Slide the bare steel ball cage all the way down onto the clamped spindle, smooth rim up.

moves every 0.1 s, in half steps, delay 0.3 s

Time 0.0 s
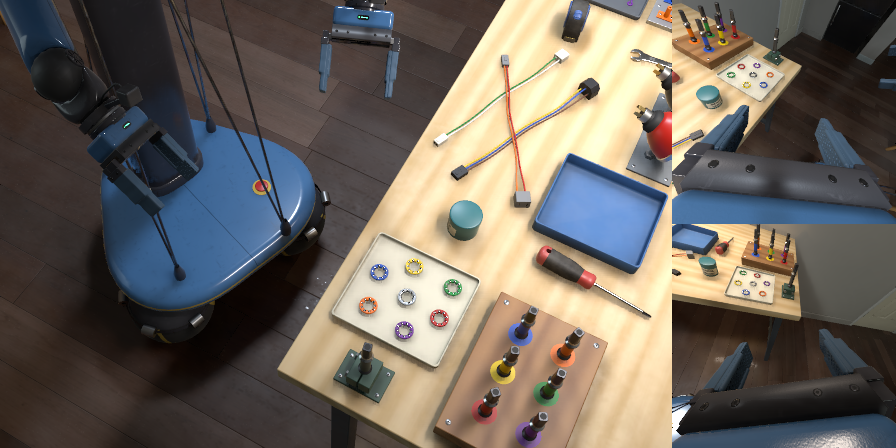C560 R444748409568553449466462414094e366705508 L511747455490553416401496509094e451716551

hold
B502499500
B508497500
B516495500
B523492500
B529490500
B535488501
B538487501
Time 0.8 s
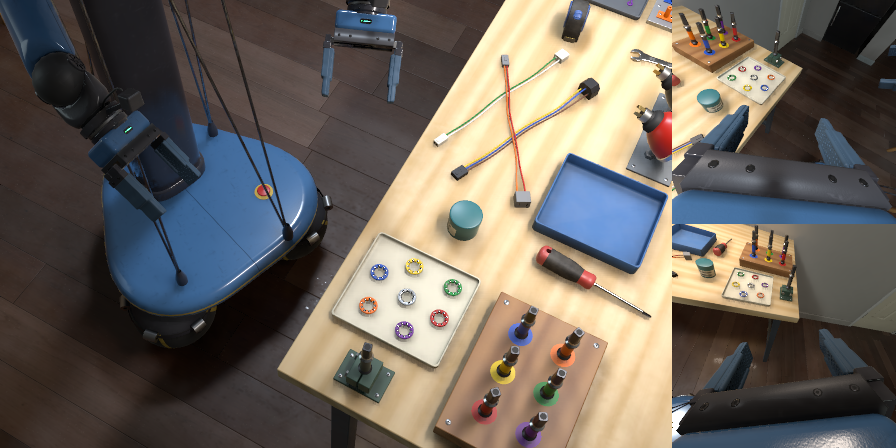C560 R446747405568553449466462414094e368705504 L513747452490553416400497509094e453716547

B539486500
B539486500
B539487500
B536488500
B531489500
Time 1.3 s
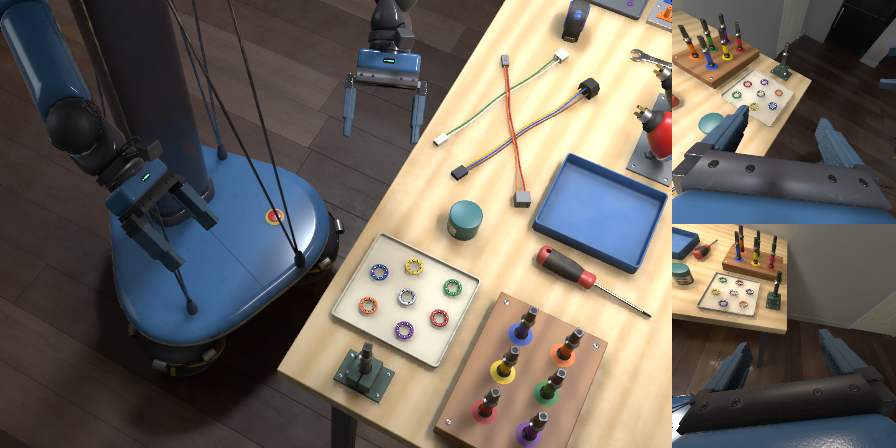C560 R454748384568553450466462414094e375705486 L521747431490553416400496509094e460716528

B526491501
B520494501
B512496500
hold
hold
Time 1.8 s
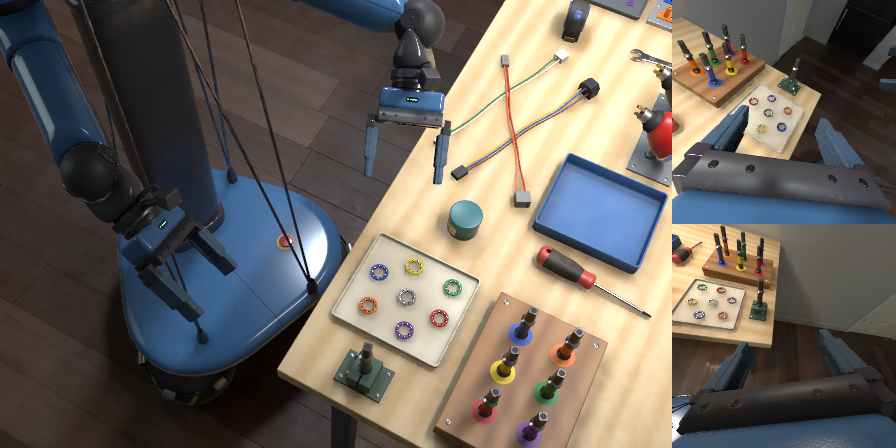C560 R462748367568553450466462414094e383705467 L529748414490553416400496509094e468716510

hold
hold
hold
hold
hold
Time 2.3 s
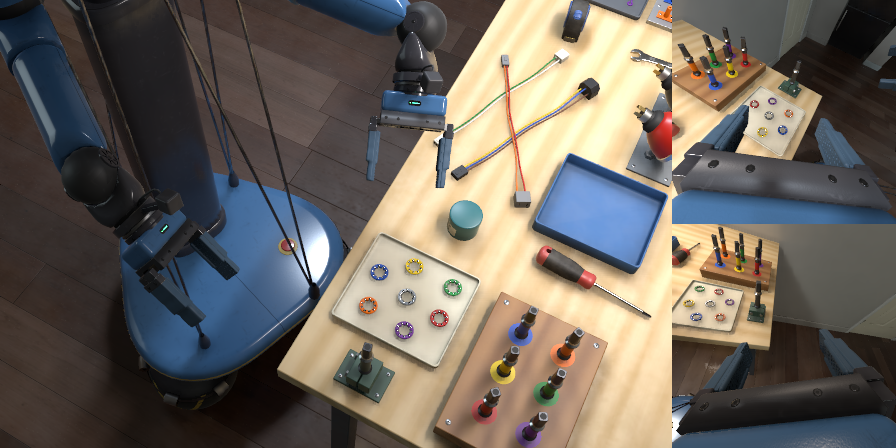C560 R462747366568553450466462414094e384705464 L529747413490553416400496509094e469716507

hold
hold
L500502497508498501497
L502508490520498498489
L504514480533498498500
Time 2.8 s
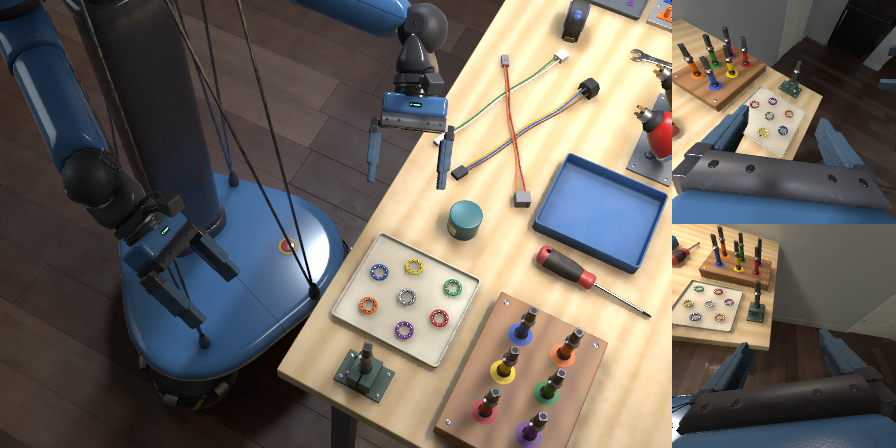C560 R463748365568553450466462414094e384705464 L529747412490553416400496509094e469716507

L506518473544496498478
L506524468553496496500
L506530465558496496488
L506538462561494497500
L508544461561494497490
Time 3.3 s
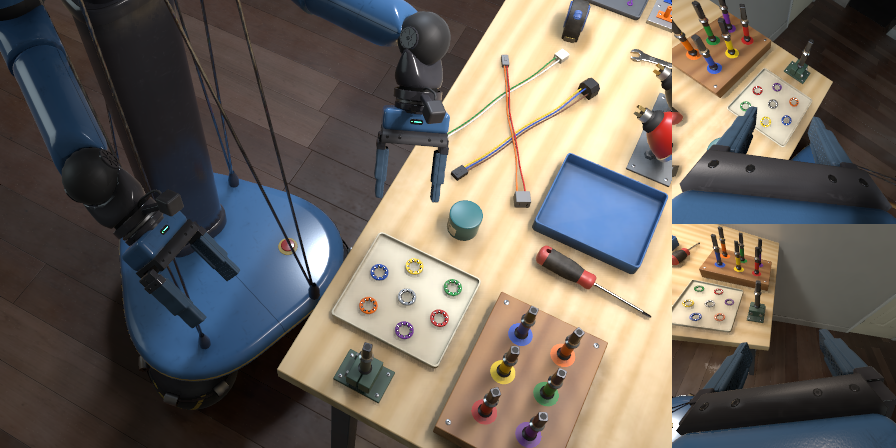C560 R463748366568553450466462414094e384705464 L530751408493575434400496505072e477717505

L507552456558494496500
L506562455550494496495
L504568459536498498500
L504568465521500500497
L502568469510500499500
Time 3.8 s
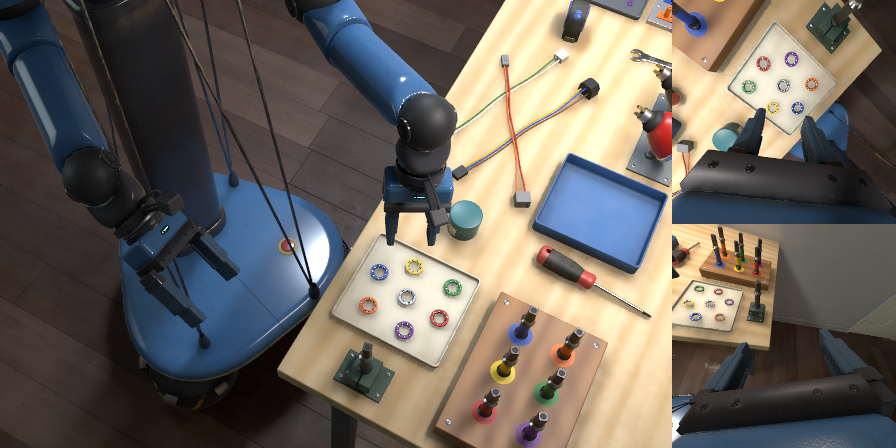C560 R463748366568553450466462414094e384705464 L532764396499599484400499498046e496717479

L502564475
L502552485
L501538492
L500520497
L500508500
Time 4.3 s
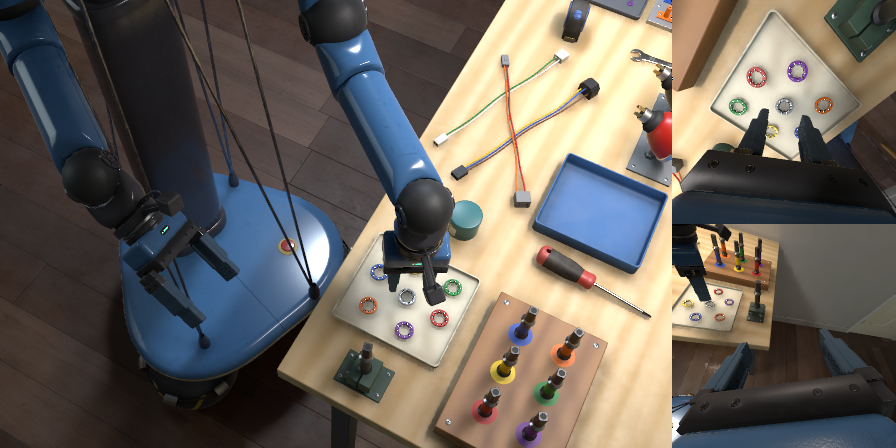C560 R463748366568553450466462414094e384705464 L533782387500600500400500497043e502710460

hold
hold
hold
L500506500
L499514501
L499518501
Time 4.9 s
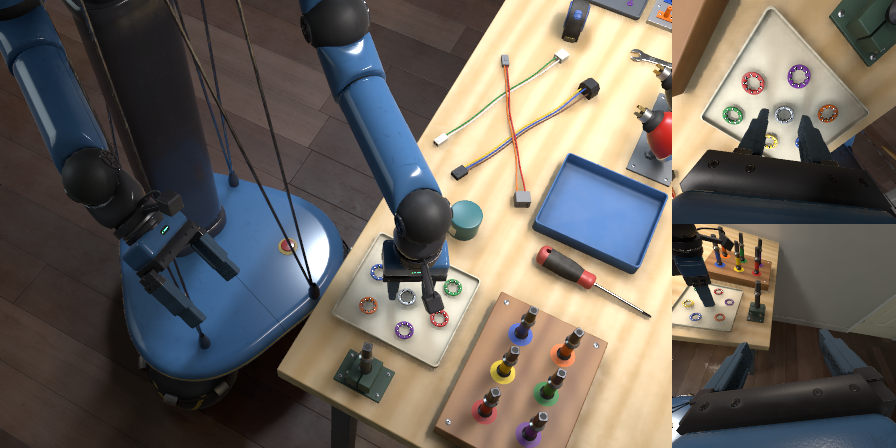C560 R463748366568553450466462414094e384705464 L533787387500600499400500497043e503710459

L499518501
L499514501
L499514501
hold
hold
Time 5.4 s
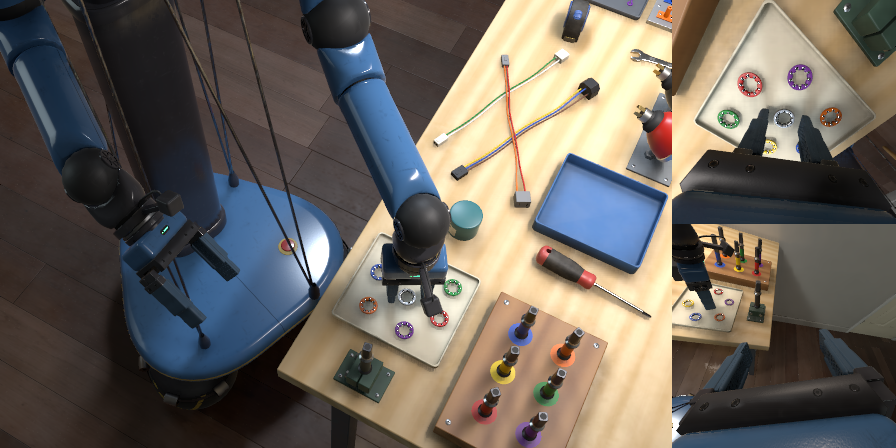C560 R463748366568553450466462414094e384705464 L533790387500600499400500497043e503709458

L500500500500500500492
hold
hold
hold
L500500500500500500492
L500500500500500500492
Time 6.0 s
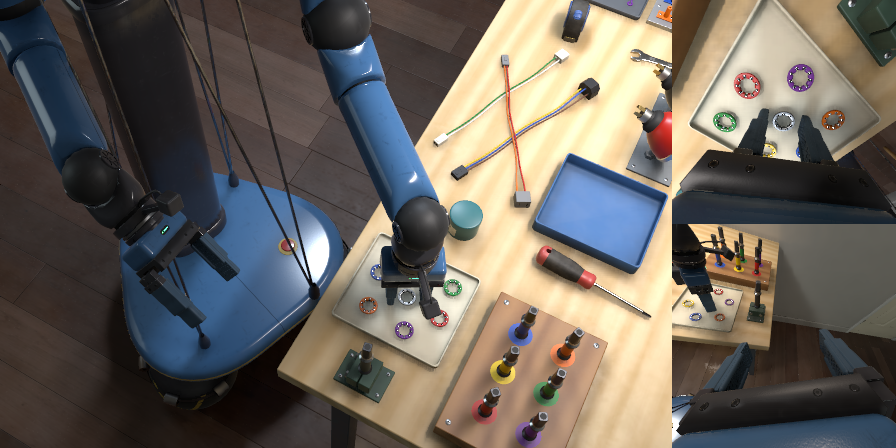C560 R463748366568553450466462414094e384705464 L533792387500600499400500497043e503709458

L500500500500500500492
hold
hold
L500500500500500500492
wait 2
L500486500
L499470499
L497452497
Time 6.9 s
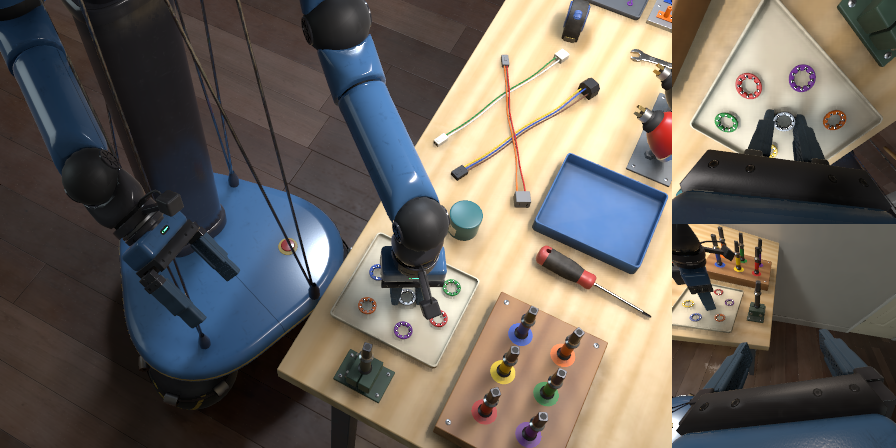C560 R463748366568553450466462414094e384705464 L533792387500600499400500497029e503709458

L495436491
L491422484
L489412478
L485412471
L481418461501504501500
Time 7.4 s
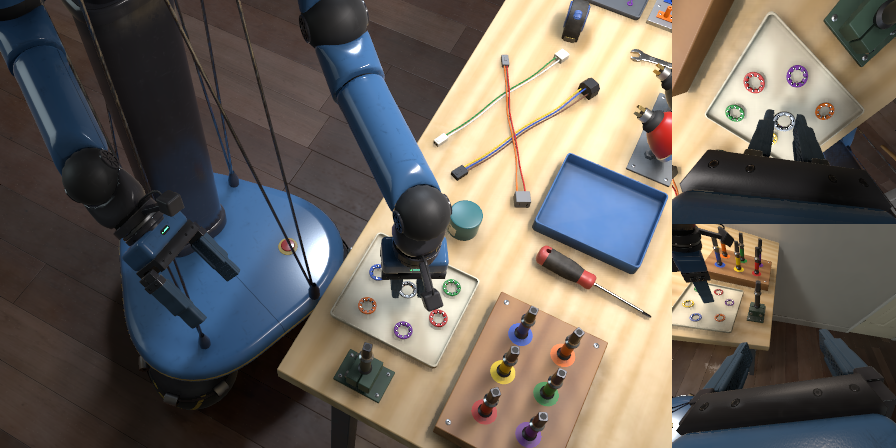C560 R463748366568553450466462414094e384705464 L532782386500600498400500497029e502710460

L472434445501512501500
L466450431500516500500
L461470423500520500500
L458488420500522500500
L461498425500520500500
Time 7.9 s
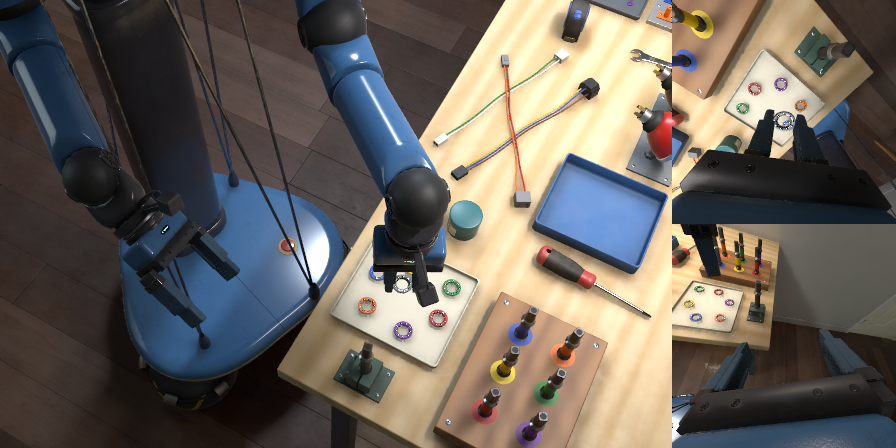C560 R463748366568553450466462414094e384705464 L527760376500600499400500501029e502706452

L468504437499516499500
L480512459497512500500
L489518478
L496514493499502501500
L500506497
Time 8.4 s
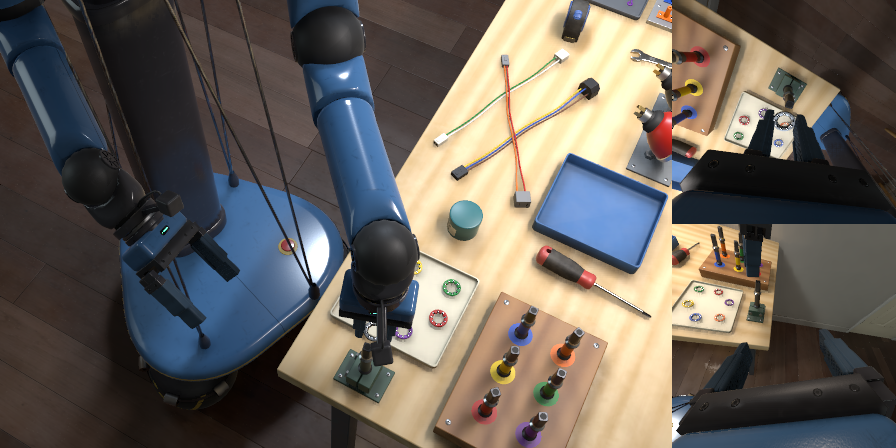C560 R463748365568553450466462414094e384705464 L516756356500600500402500520029e500694434

hold
hold
hold
hold
hold
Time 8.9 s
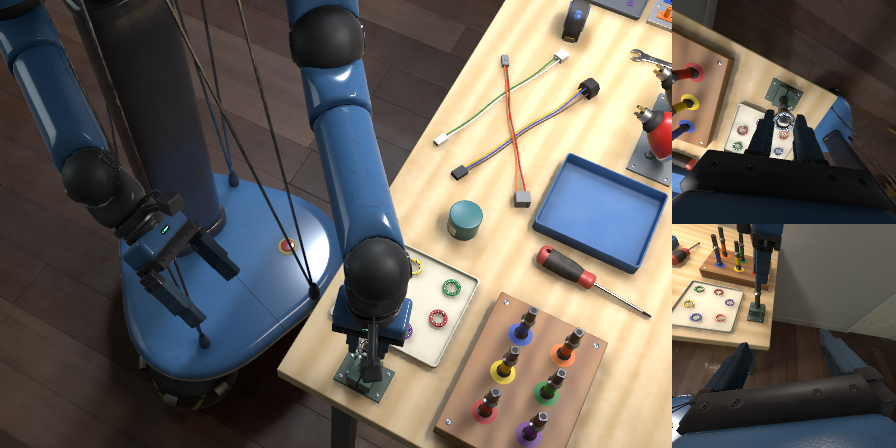C560 R463748366568553450466462414094e384705464 L515759352500600499403500523029e500691431

L499502508
L501504513
L499508508
L500510503
L500510500
L500510500
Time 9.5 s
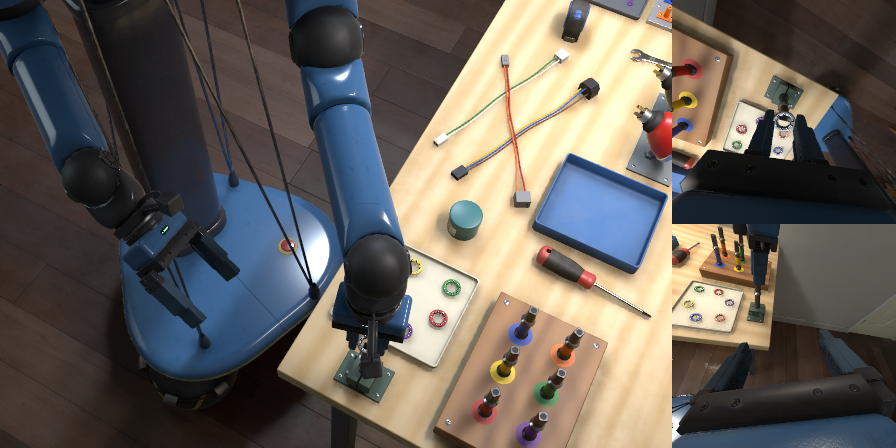C560 R463748366568553450466462414094e384705464 L515760354500600499403500523029e500693433

L500514500
L500518500
L500520500
L500522500
L500522500
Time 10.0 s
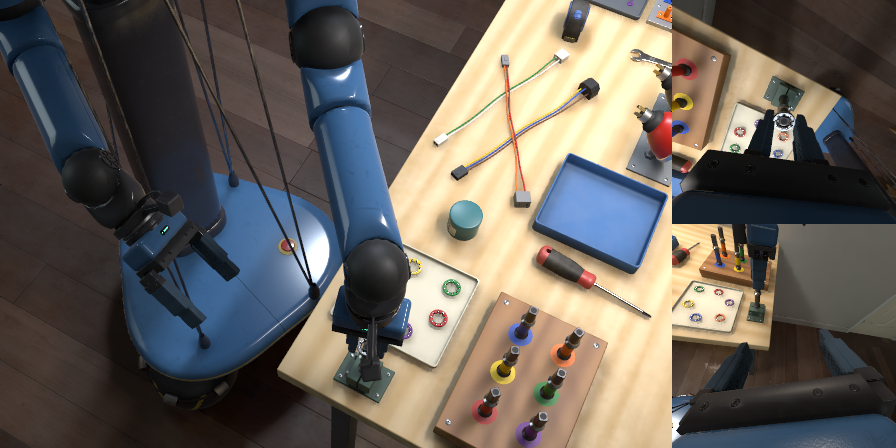C560 R463748365568553450466462414094e384705464 L515764354500600499403500523029e500692432

L500522500
L500514500
L500506500
hold
L500500500
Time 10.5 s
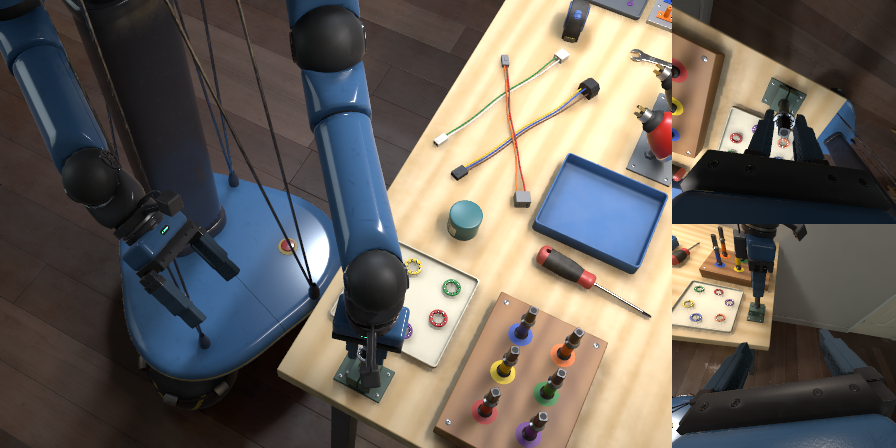C560 R463748366568553450466462414094e384705464 L515770354499600499403500523029e500691431

hold
hold
L500500500500500500517
hold
hold
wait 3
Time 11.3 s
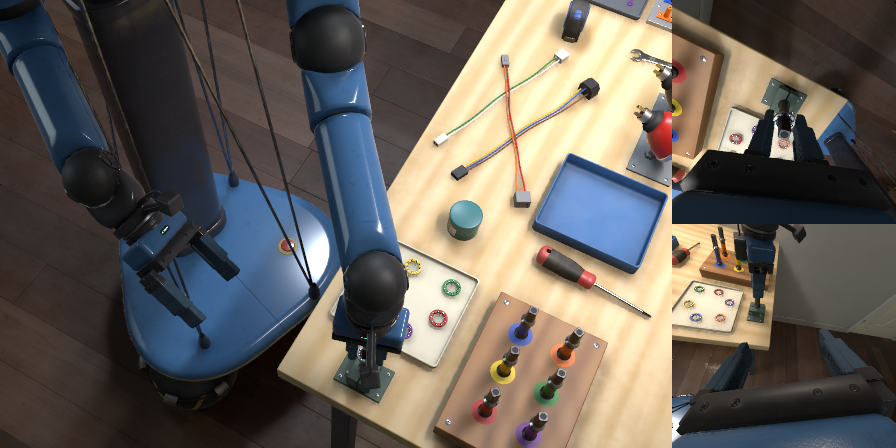C560 R463748366568553450466462414094e384705464 L515770354500600499403500523029e500690430

L500494500
L499482501
L500468506497500500500
L503456516493500501500
L507456529484500503500
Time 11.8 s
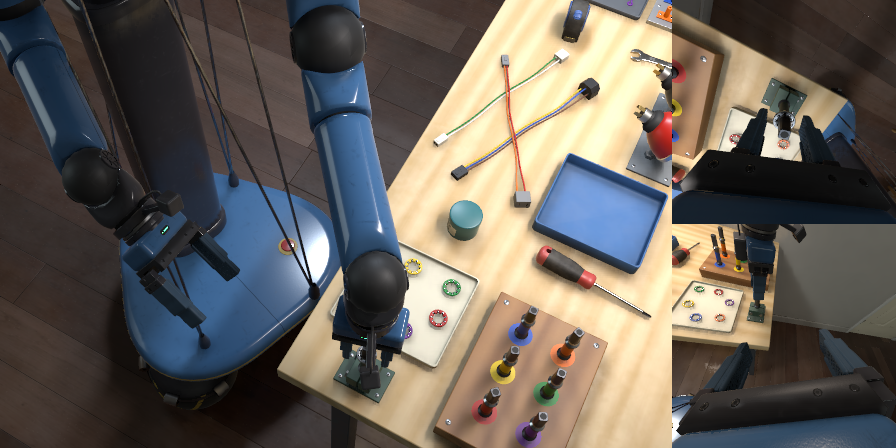C560 R463748366568553450466462414094e384705464 L515770354500600499403500523046e500690430

L509464540478500506500
L510472545477500507500
L510478539480500504500
L507484529484500503500
L503488519489500502500
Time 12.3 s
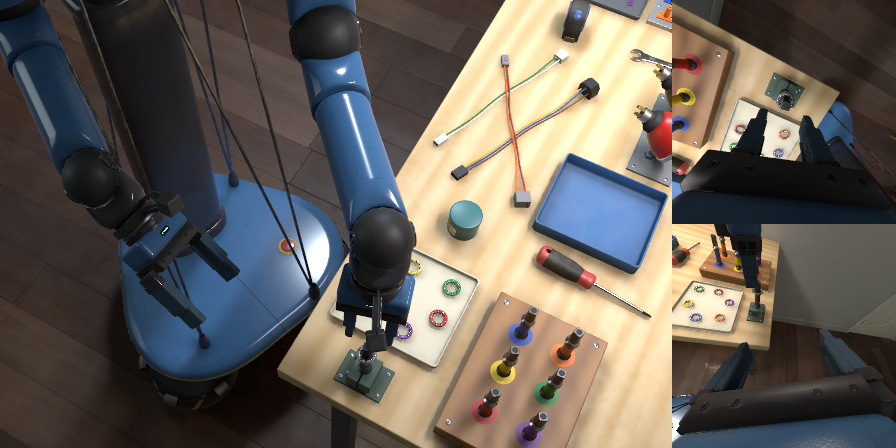C560 R463748365568553450466462414094e384705464 L516760360497599488403500523046e499702445

L501494510494500502500
L501498504499500501500
hold
hold
hold
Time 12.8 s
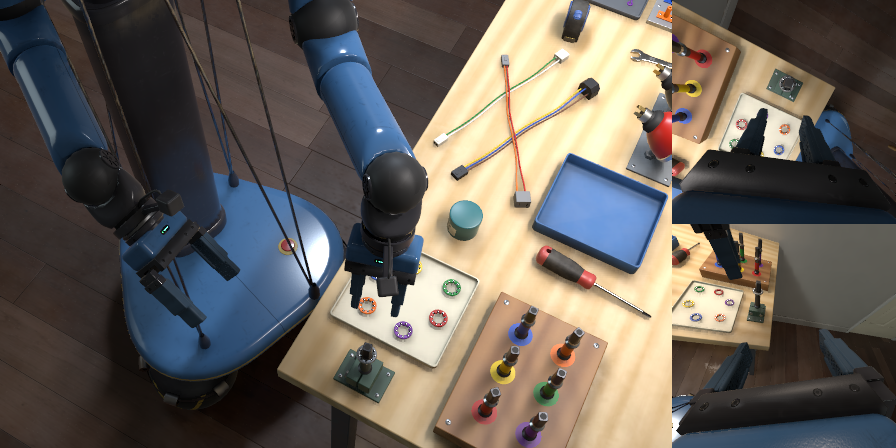C560 R463748366568553450466462414094e384705464 L518755367494596474403500523046e498710458

hold
hold
hold
hold
hold
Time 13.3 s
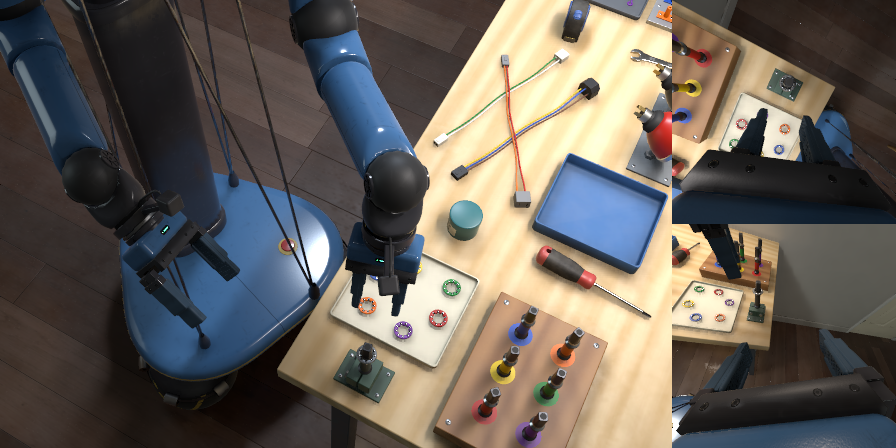C560 R463748366568553450466462414094e384705464 L518755367494596474403500523046e499710458

hold
hold
hold
hold
hold
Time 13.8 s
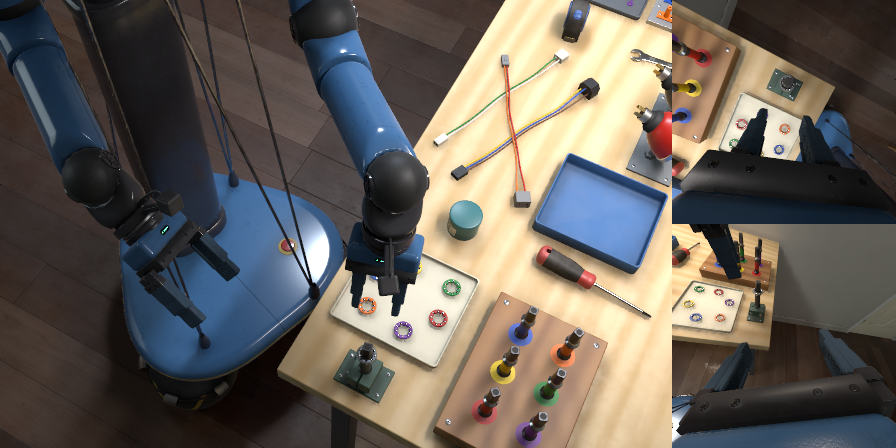C560 R463748366568553450466462414094e384705464 L518755367494596474403500523046e499710458

done
